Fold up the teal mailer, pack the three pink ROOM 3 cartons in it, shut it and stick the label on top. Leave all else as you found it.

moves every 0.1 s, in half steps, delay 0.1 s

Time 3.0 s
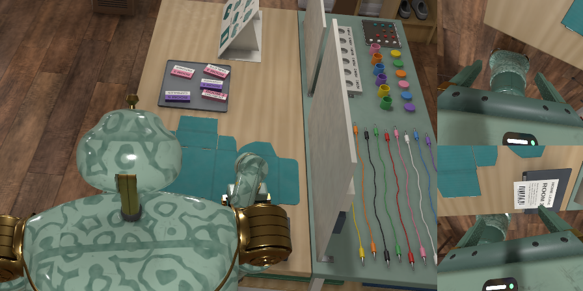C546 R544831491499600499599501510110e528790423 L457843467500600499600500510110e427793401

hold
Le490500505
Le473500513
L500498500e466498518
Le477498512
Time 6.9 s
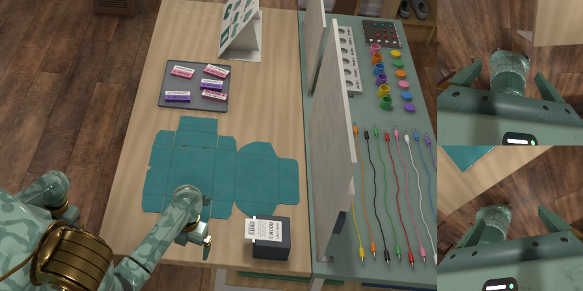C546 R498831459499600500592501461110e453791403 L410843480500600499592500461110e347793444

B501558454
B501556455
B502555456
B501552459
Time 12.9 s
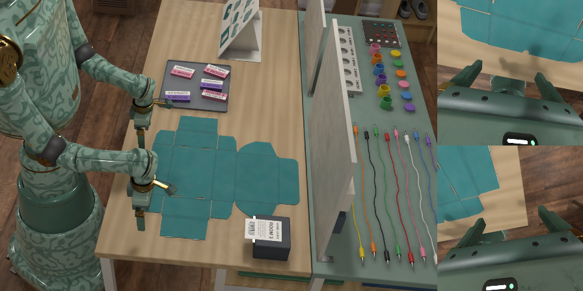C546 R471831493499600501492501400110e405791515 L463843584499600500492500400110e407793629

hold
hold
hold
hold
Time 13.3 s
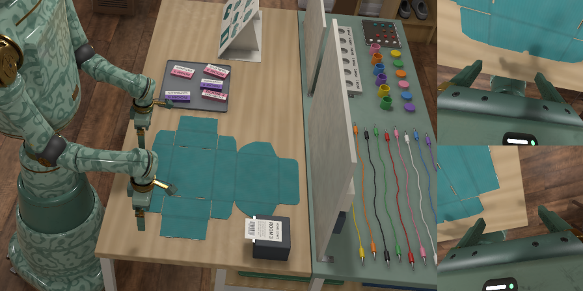C546 R471831493499600501492501400110e405791515 L463843584499600500492500400110e407793629

R504498495496496499500
R506498490490492499500
R510498482484488500500
R515496476479484497500
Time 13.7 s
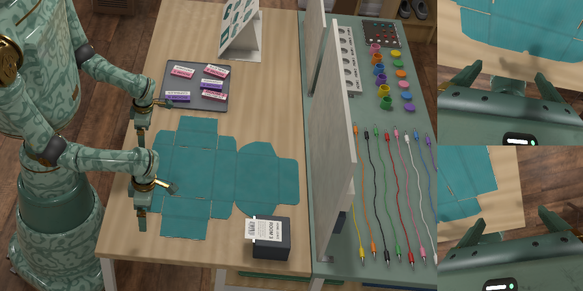C546 R473831491500600494498494400110e405791515 L463843584499600500492500400110e407793629

R522492472471478496500
R529486467466472497500
R536480462461468496500
R545472460456464496500
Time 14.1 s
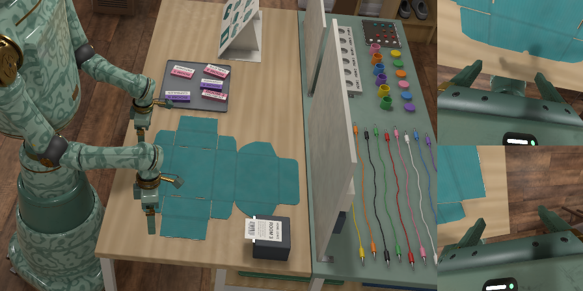C546 R478829485505597475514474404110e406791515 L463843584499600500492500400110e407793629

R553464464450460496500e508498497
R563452467446454495500e507498498
R573440476441450494500e507496498
R584428488436444495500e507496495
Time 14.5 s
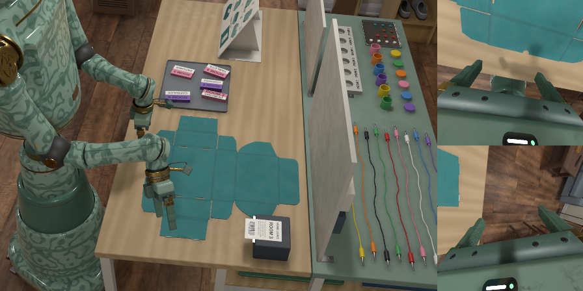C546 R492819477524578442542438434110e408790513 L463843584499600500492500400110e407793629

R594416505430440495500e508496494
R601406527426436494500e508498491
R604400554422432493500e508496491
R604398585419428493500e508496491
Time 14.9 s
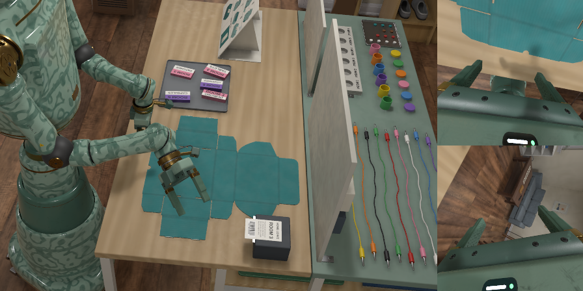C546 R513800482558540429555417498110e411789512 L463843584499600500492500400110e407793629

R599400615416426493500e509494489
R589408638416426493500e512494489
R578414660414424492500e516492488
R561428670413426490500e520488486
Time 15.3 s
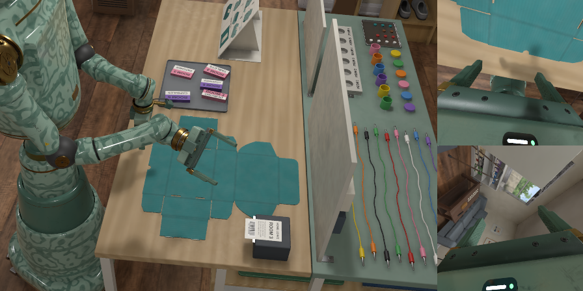C546 R533780510591499459532437571110e414787510 L463843584499600500492500400110e407793629

R546438675414426489500e527484484
R532454674417430489500e532482485
R519466667417432486500e537478485
R506478651417434486500e540472484
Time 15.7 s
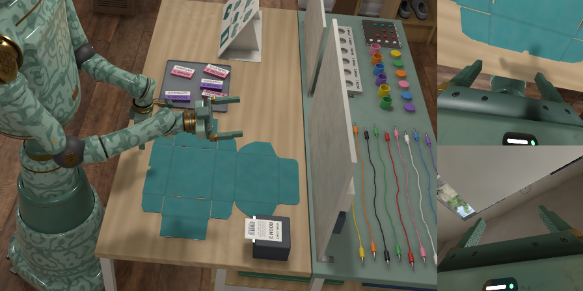C546 R540771543598482508489485598110e419784509 L463843584499600500492500400110e407793629

R494490635418436484500e540466484
R481502619419438483500e543466484
R473516601421440484500e544464483
R469536579420444486500e543460484
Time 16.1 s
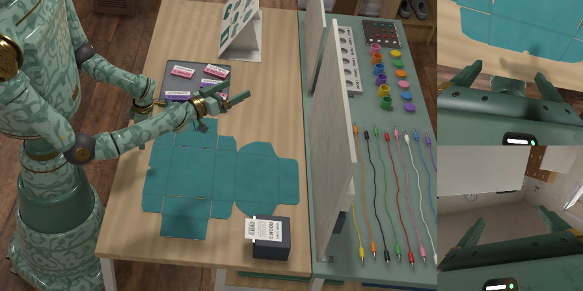C546 R537770573577495563447549569110e430776506 L463843584499600500492500400110e407793629

R464546556422444486500e540460487
R461550532425446488500e537460487
R460556510425448488500e536460489
R462558488427450489500e533458489
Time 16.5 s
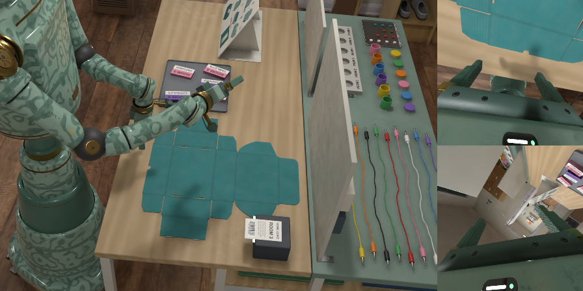C546 R529781581549530582438578508110e437768503 L463843584499600500492500400110e407793629

R465556470431452491500e532458491
R468550451434454493500e529460491
R472542438437456496500e528460492
R477536429439458497500e527460494
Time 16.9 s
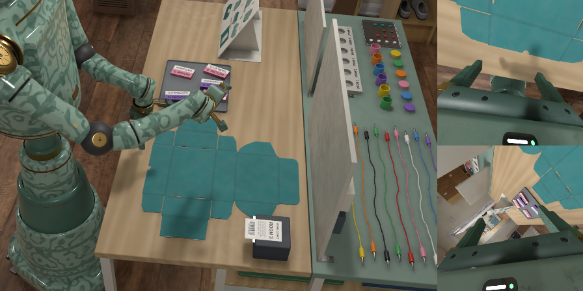C546 R523792573528562573448574457110e442762501 L463843584499600500492500400110e407793629

R482526420443462498500e524462494
R486518416448466499500e520466496
R487510414449468501500e517468496
R489502419453472502500e515470498
